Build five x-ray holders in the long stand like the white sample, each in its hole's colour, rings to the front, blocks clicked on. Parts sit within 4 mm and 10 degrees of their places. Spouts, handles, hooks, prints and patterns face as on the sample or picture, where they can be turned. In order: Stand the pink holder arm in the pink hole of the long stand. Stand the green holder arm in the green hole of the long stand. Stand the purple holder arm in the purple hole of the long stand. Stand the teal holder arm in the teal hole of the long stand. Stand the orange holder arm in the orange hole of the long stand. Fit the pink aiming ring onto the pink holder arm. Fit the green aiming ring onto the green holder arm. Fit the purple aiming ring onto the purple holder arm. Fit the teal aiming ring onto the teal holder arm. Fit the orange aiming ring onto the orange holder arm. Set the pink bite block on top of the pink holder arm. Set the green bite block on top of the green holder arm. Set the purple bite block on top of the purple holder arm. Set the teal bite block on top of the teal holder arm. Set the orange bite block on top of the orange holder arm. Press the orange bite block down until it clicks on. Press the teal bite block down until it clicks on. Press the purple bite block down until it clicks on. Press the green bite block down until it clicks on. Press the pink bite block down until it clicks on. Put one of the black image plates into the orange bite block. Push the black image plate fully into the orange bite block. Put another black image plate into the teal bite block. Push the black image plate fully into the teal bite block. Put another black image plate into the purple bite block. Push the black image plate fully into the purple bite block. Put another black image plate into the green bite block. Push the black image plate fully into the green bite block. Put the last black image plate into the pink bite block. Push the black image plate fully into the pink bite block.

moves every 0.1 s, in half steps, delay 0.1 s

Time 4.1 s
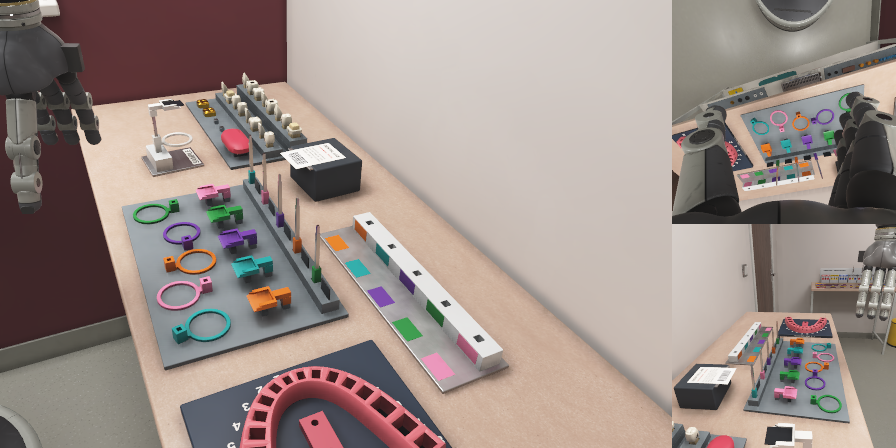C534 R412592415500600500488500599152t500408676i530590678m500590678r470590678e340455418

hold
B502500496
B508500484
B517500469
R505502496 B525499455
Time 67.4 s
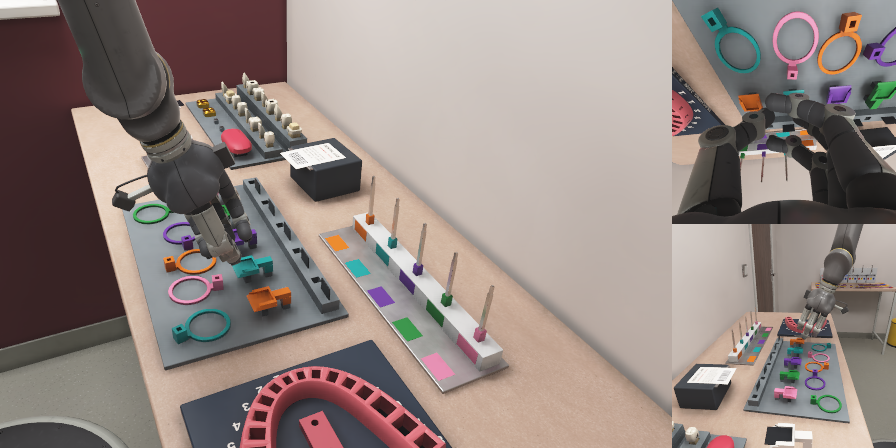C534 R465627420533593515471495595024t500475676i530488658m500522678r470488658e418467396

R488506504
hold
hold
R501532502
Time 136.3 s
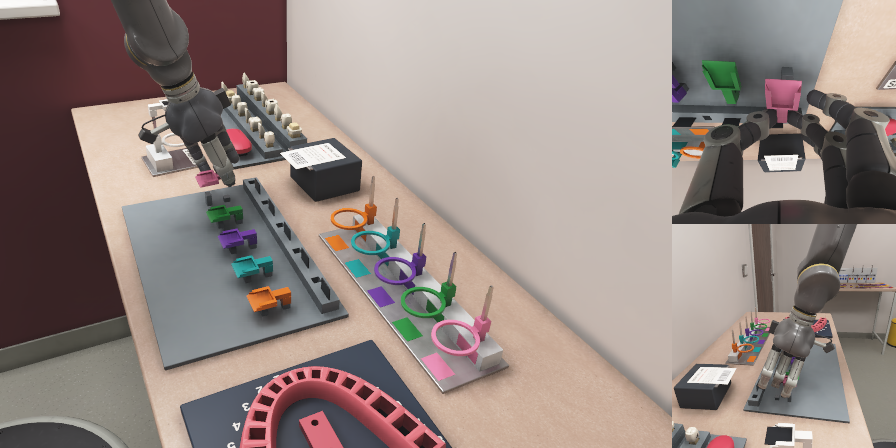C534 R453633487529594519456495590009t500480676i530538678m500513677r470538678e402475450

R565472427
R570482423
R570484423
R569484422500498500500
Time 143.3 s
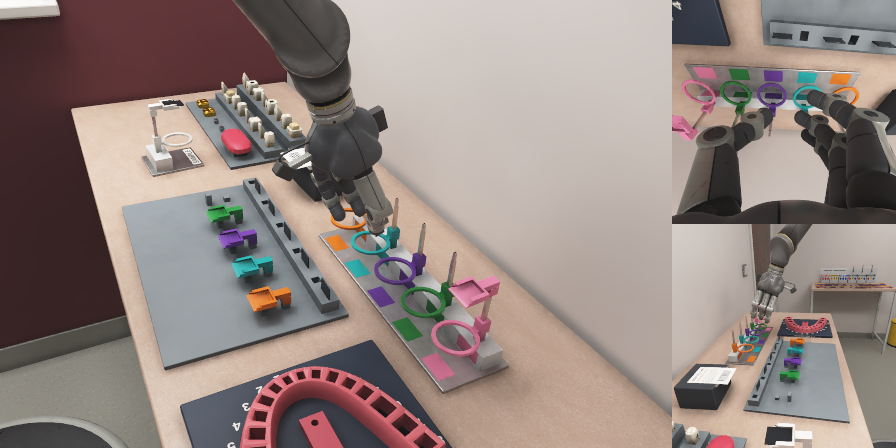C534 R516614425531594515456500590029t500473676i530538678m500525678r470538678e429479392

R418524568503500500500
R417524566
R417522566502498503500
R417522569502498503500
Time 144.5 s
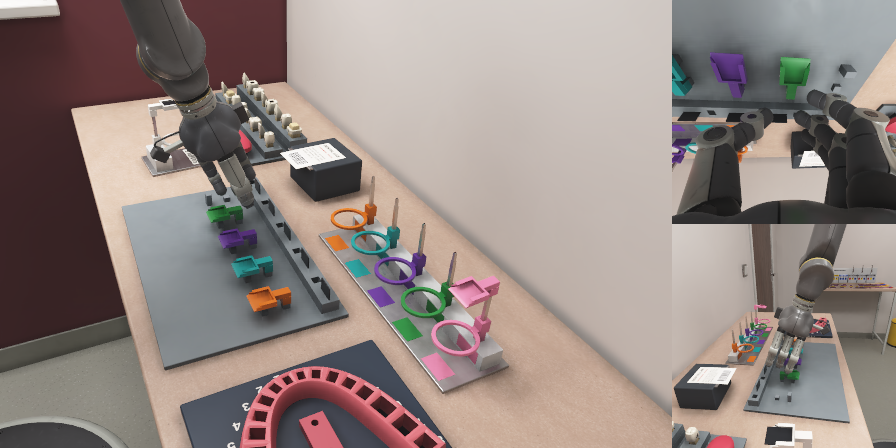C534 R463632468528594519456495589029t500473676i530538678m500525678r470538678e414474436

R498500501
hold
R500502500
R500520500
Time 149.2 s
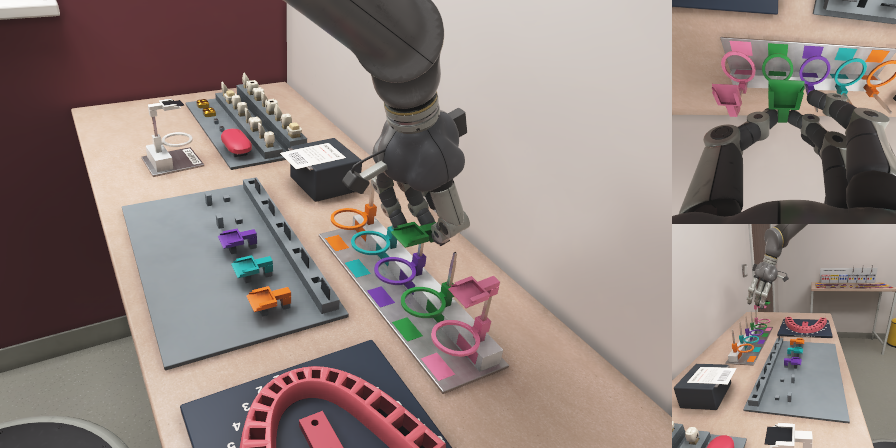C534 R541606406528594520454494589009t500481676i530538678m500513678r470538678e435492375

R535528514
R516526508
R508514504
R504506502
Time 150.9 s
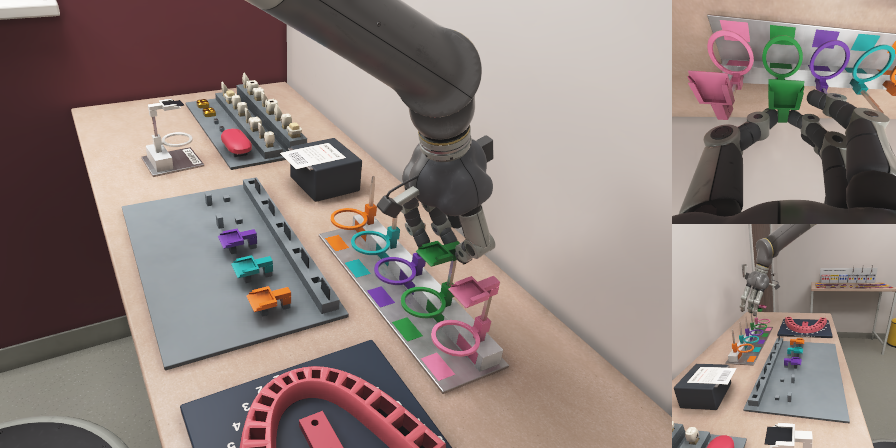C534 R549615409526594522452493588009t500481676i530538678m500513678r470538678e443508379

R500500500
hold
Rt500490500m500511500
Rt500483499m500512499
Rt500478498m500510498
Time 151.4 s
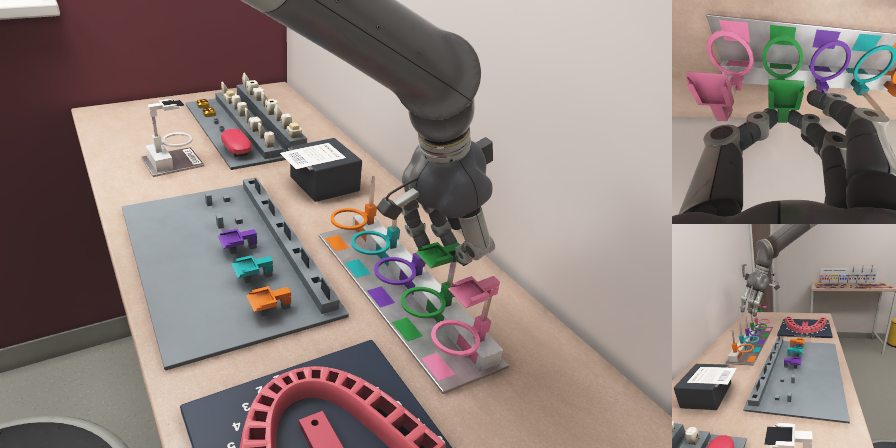C534 R549616409526594522452493588011t500480676i530538678m500514678r470538678e443508379

Rt500491500m500509500
Rt500502501m500503501
Rt500509501m500501501
hold
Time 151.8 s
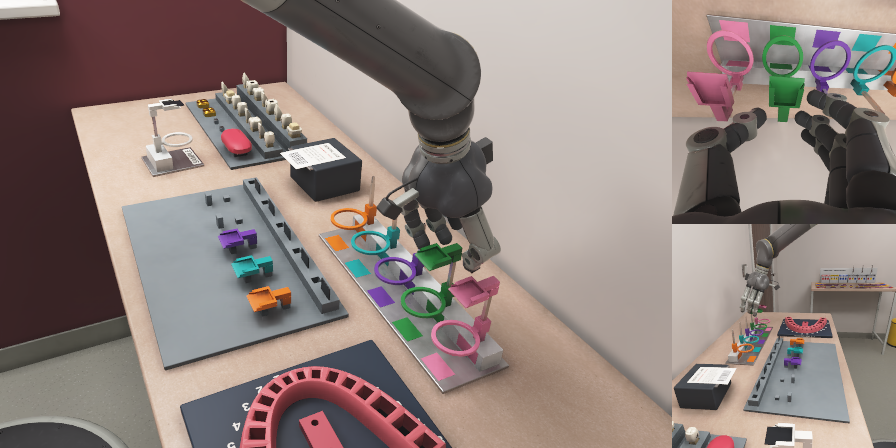C534 R549616409526594522452493588038t500465675i530538678m500526677r470538678e443508379

Rt500505500
Rm500499500
hold
Rt500501500
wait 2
R500472500
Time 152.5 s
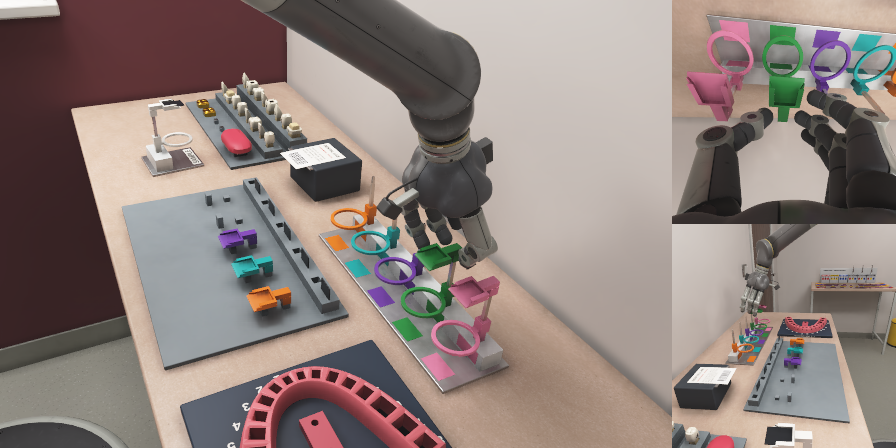C534 R549616409526594522452493588028t500473676i530538678m500525678r470538678e443508379

R494444502
R472442513
R447462527
R430492537
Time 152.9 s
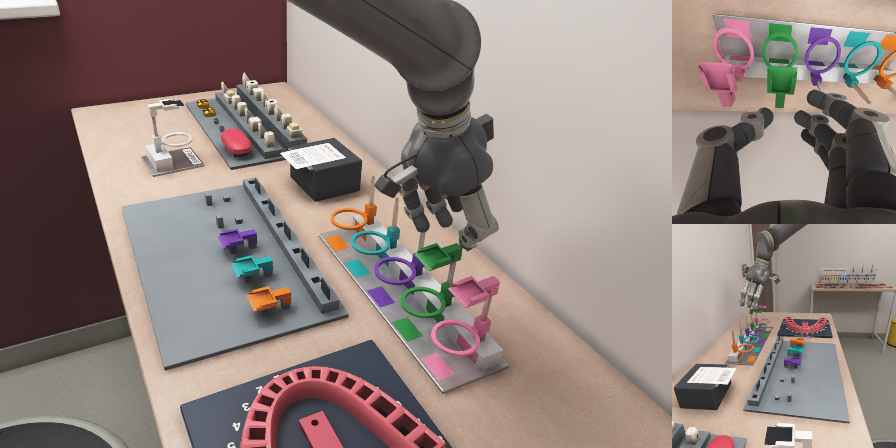C534 R547607410526594522452493588028t500473676i530538678m500525678r470538678e440500378

R421518541500502500500
R416530545
R416530545
R415530543498500501500
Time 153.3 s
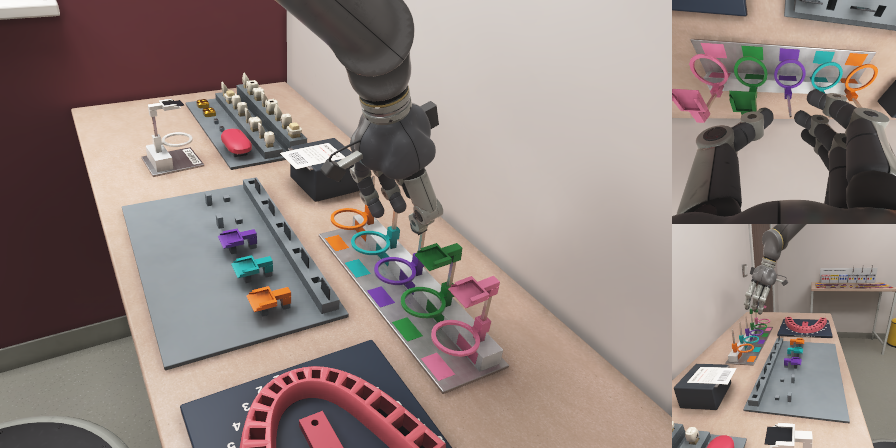C534 R532608418527594521453494588028t500473676i530538678m500525678r470538678e434488380

R415532543498502501500
R415530546
R416530545500502500500
R416530545
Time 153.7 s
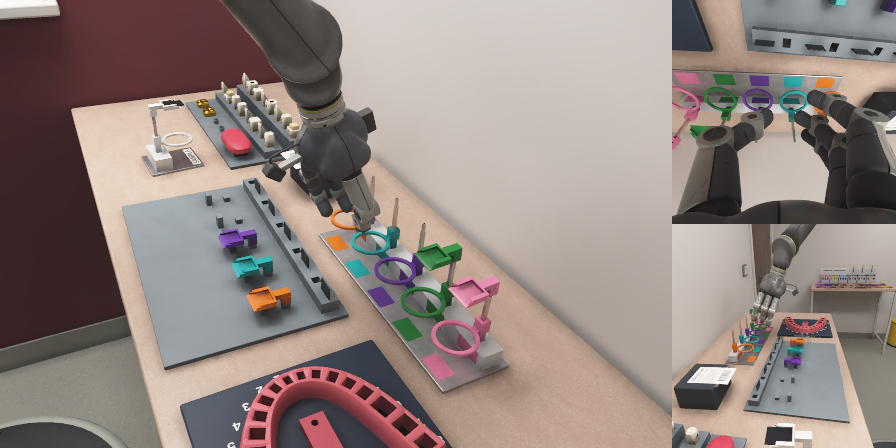C534 R511616429527594520454494589028t500473676i530538678m500525678r470538678e429480386

R415530543
R415530543
R416532545499500498500
R416534545499502498500
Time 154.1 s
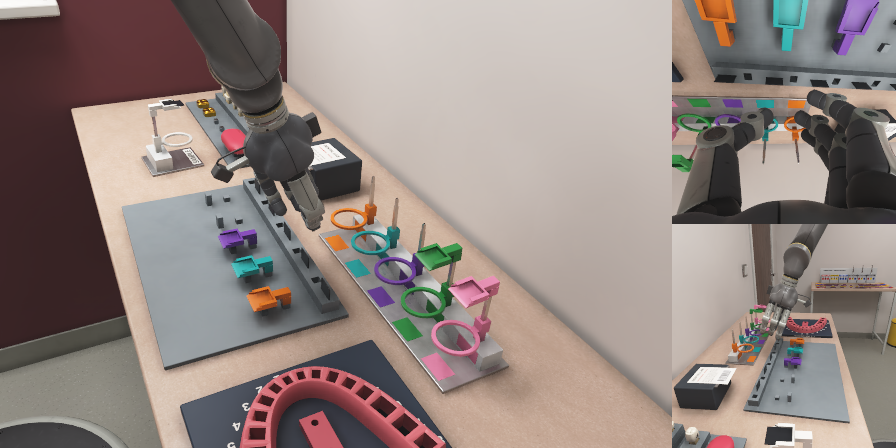C534 R492623438528594520455494589028t500473676i530538678m500525678r470538678e426475398

R418534544
R429534538
R443532530
R468518517
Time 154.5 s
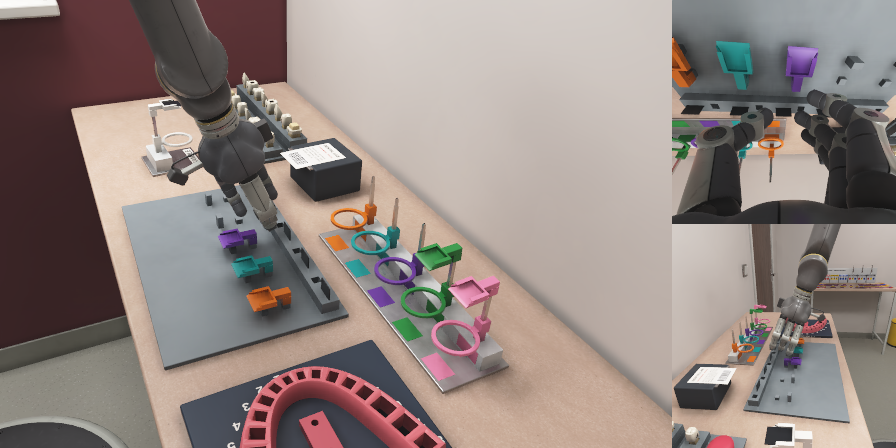C534 R475630448529594520456495589028t500473676i530538678m500525678r470538678e422474415

R489506506
hold
R499500498
R500502500
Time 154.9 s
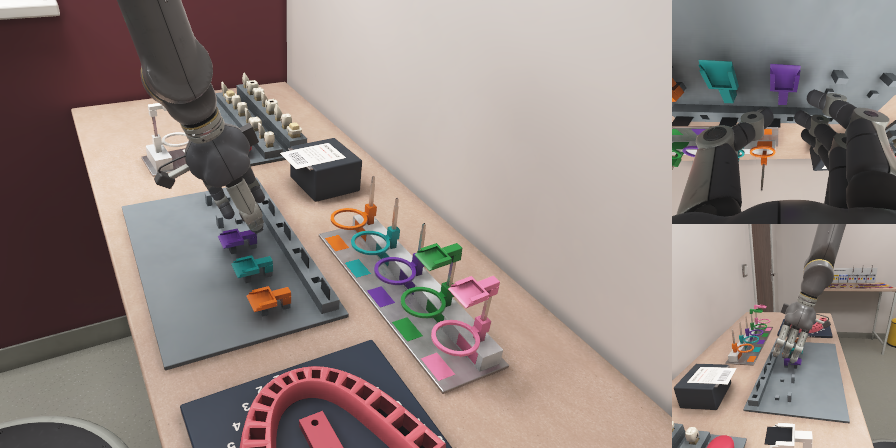C534 R470633450529594520456495589028t500473676i530538678m500525678r470538678e422475420

R500520500
R500536500498502501500e522528509
R500540500e523532511
R500532500e518526511
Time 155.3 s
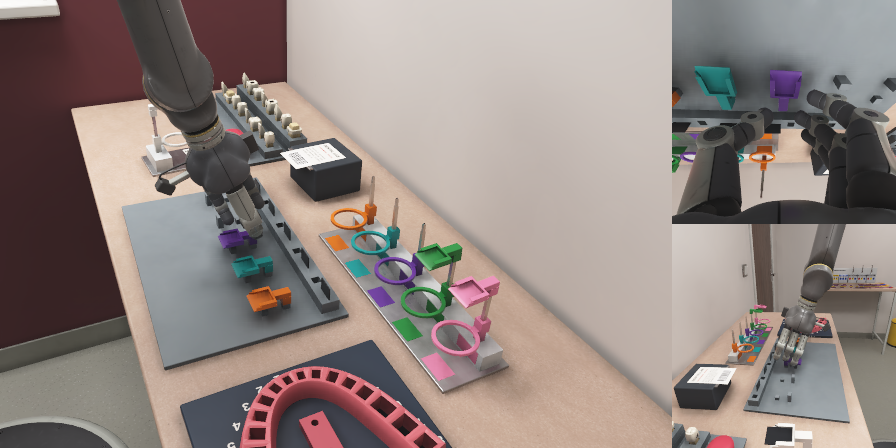C534 R470637450528594519456495590028t500473676i530538678m500525678r470538678e424478421

R500518500e510516507
Re502506503
hold
hold
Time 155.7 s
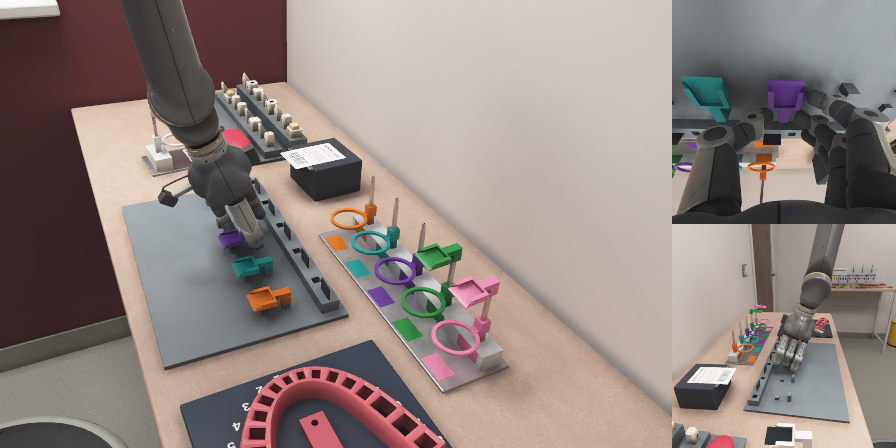C534 R470641450528594519456495590028t500473676i530538678m500525678r470538678e427482423

R499500498t500508500m500488500
hold
hold
hold
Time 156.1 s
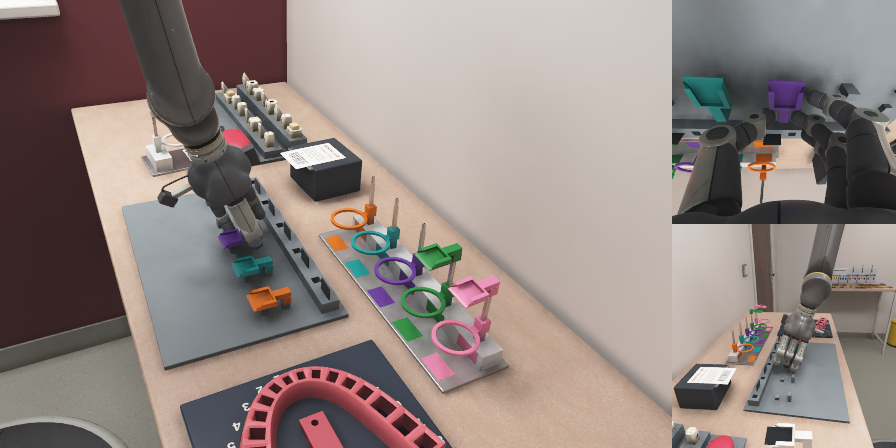C534 R470641450528594519456495590016t500478676i530538678m500517678r470538678e427481423

Rt500503500m500497500
Rt500504500m500495500
Rt500505500m500493499
Rt500506500m500492498
Rt500506499m500490497
Rt500506498m500490496
hold
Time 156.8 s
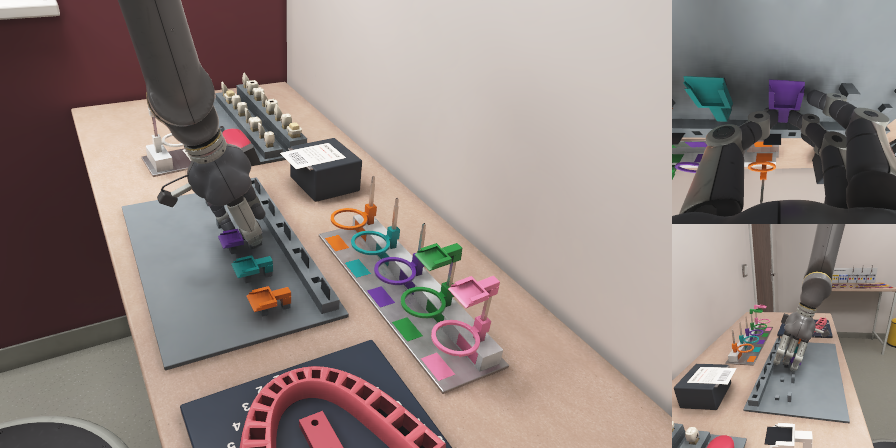C534 R470641450528594519456495590009t500481677i530538678m500514679r470538678e427481423

hold
R500472500
R506440498
R523422488
R543422478
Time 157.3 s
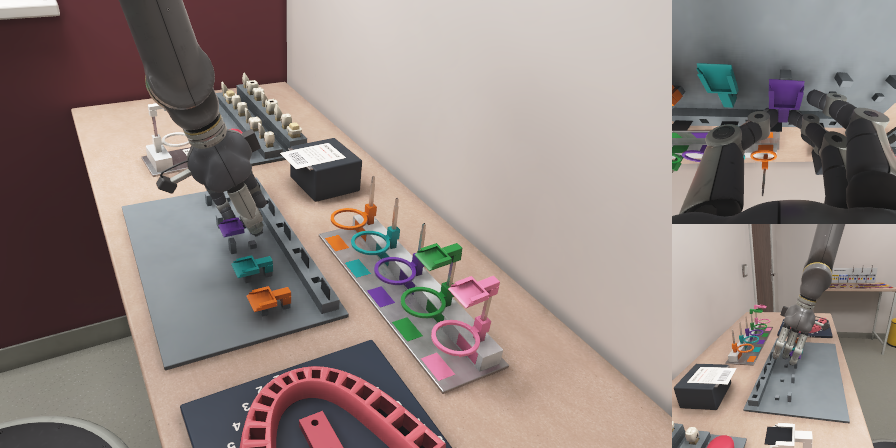C534 R471633449529594519456495590009t500481677i530538678m500514679r470538678e423476420

R569438466
R585456460501498502500
R591466455
R591466455
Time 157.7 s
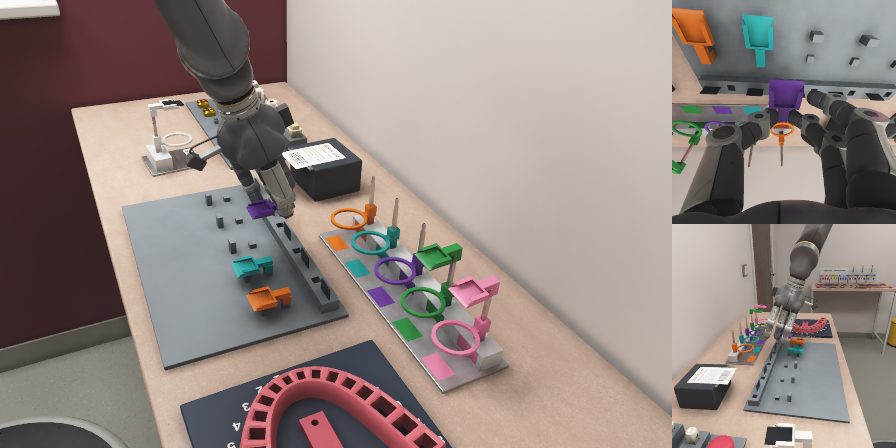C534 R487620442528594519456495589009t500481677i530538678m500514679r470538678e421471406

R591466458
R591468458502498499500
R589468456
R588468454
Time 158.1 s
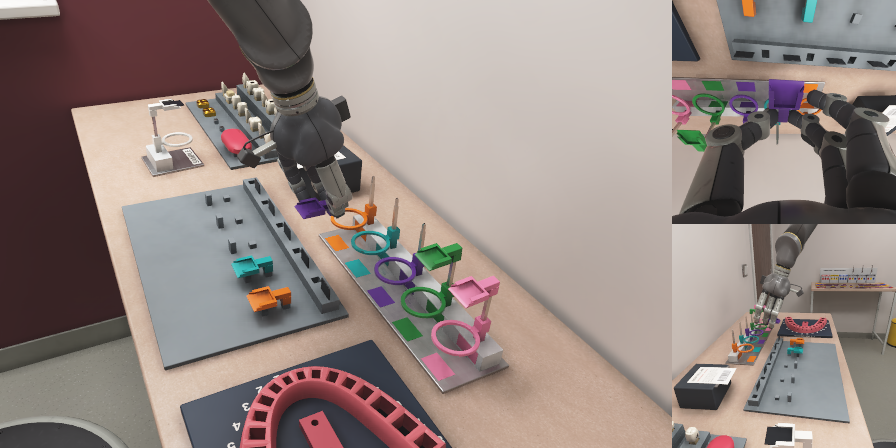C534 R507613432528594520455495589009t500481677i530538678m500514679r470538678e426475391

R590468460
R592470466
R594480485499500498500
R589490506
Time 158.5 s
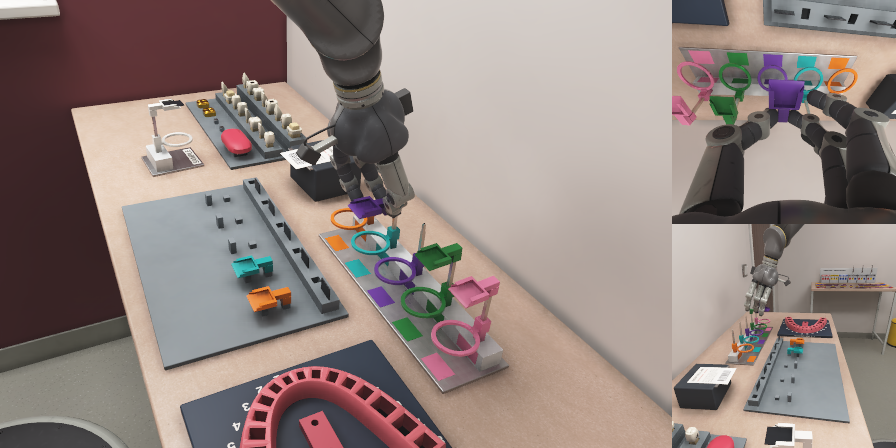C534 R527606424528594520455494589009t500481677i530538678m500514679r470538678e431483384

R564512515
R535528514
R516526508500500497500
R510514503
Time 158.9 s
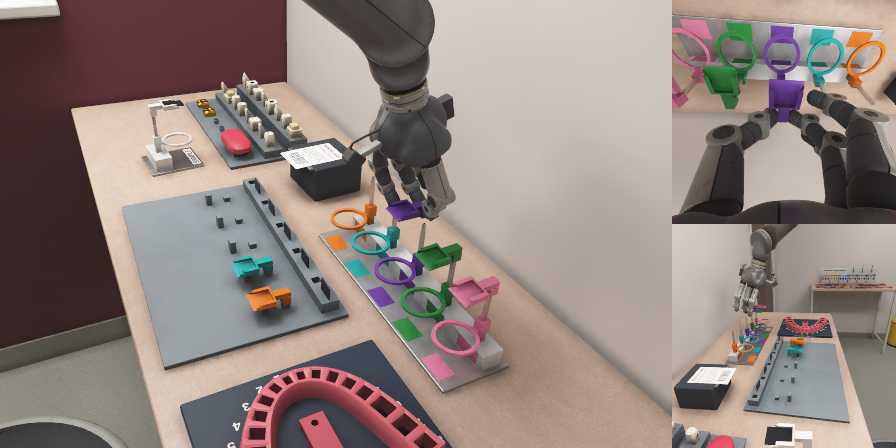C534 R539609427527594520454495589009t500481677i530538678m500514679r470538678e438494387

hold
R501500502
hold
hold
R498504501498498501500
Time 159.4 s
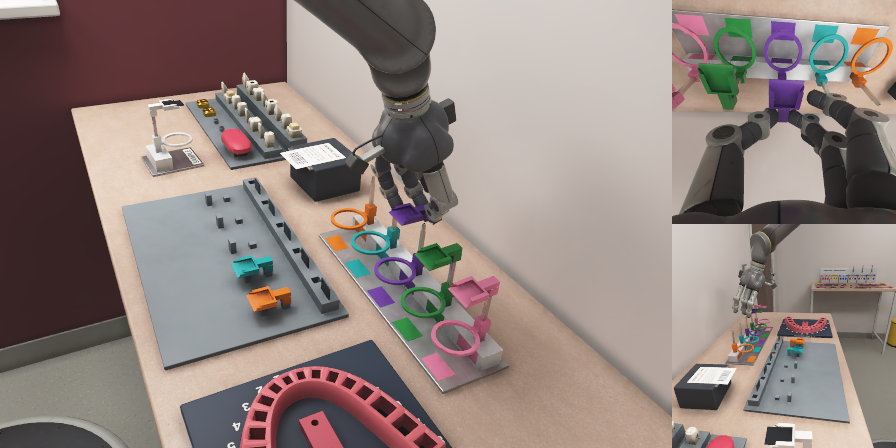C534 R540611427528594520454495589009t500481677i530538678m500514679r470538678e439496387

R498510501500496503500
R498514501500496503500
R499516498
R498516501
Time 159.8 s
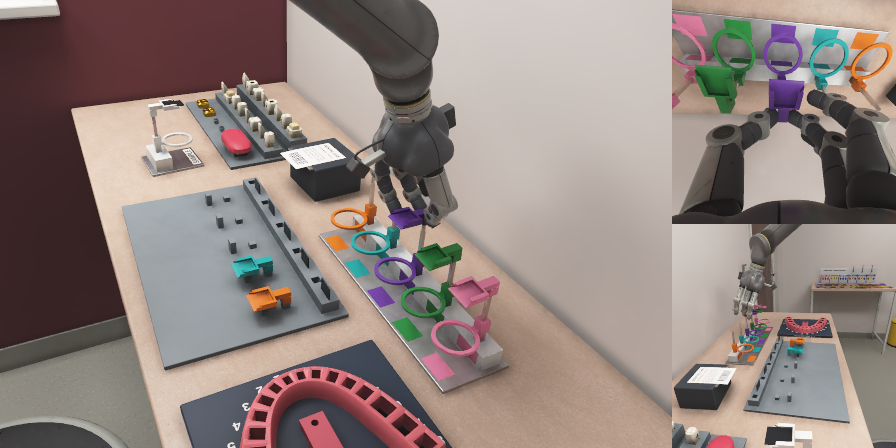C534 R540612427527594520453495588009t500481677i530538678m500514679r470538678e440498387

R500516500
R500510500
hold
hold
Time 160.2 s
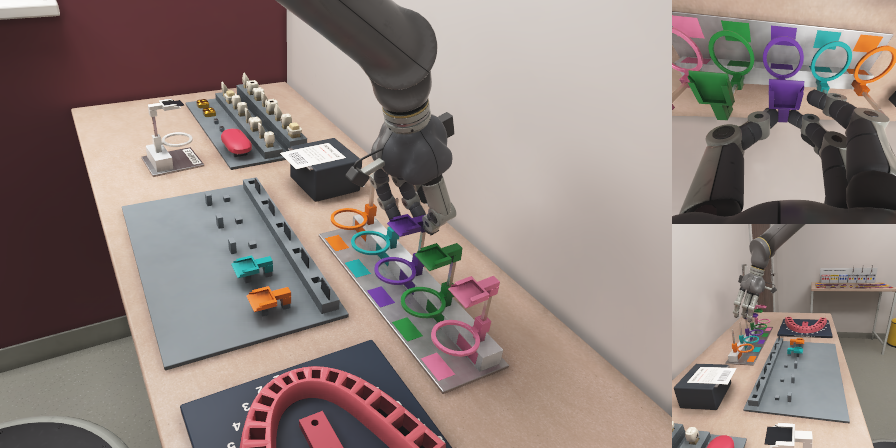C534 R540616427526594520452495588009t500481677i530538678m500514679r470538678e441499388

hold
hold
Rt500484499m500513499
Rt500479498m500510498
Rt500481497m500510498
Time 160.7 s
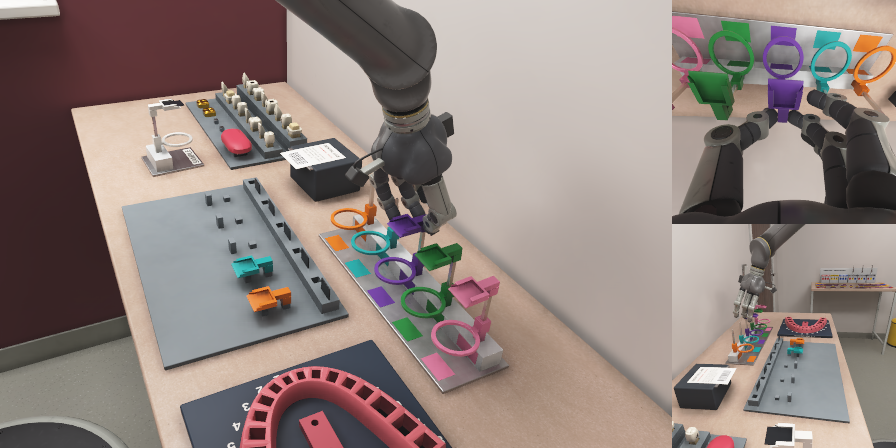C534 R540616427526594520452495588017t500476676i530538678m500517678r470538678e441499388

Rt500492499m500508500
Rt500504500m500503501
Rt500509501m500501501
hold
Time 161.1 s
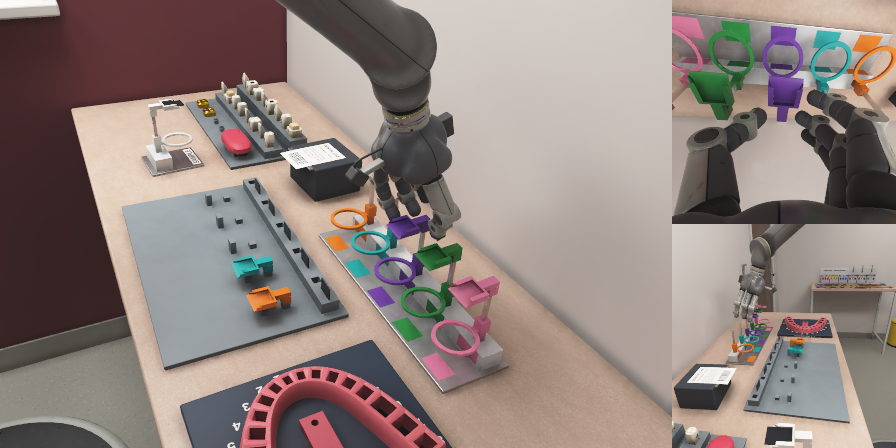C534 R540616427526594520452495588037t500466675i530538678m500526678r470538678e441499388

Rt500506501
Rm500499500
Rt500502500
hold
hold
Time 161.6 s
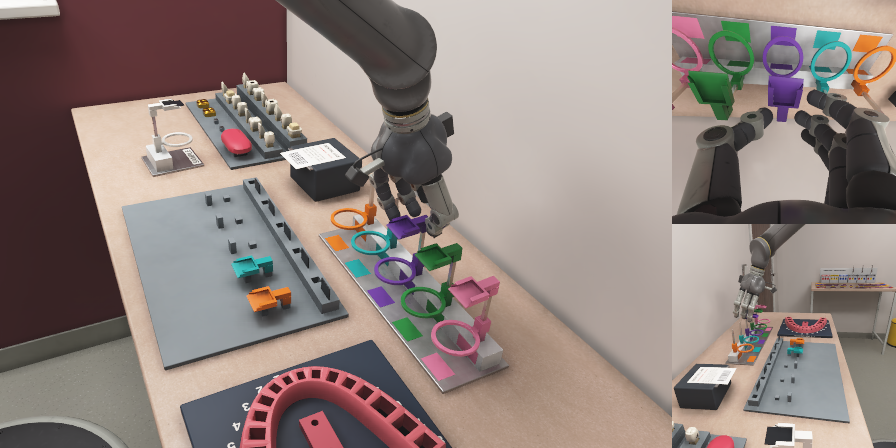C534 R540616427526594520452495588029t500473676i530538678m500525678r470538678e441499388

R500470500
R496444501e484464505
R473446500e472448503
R445472503
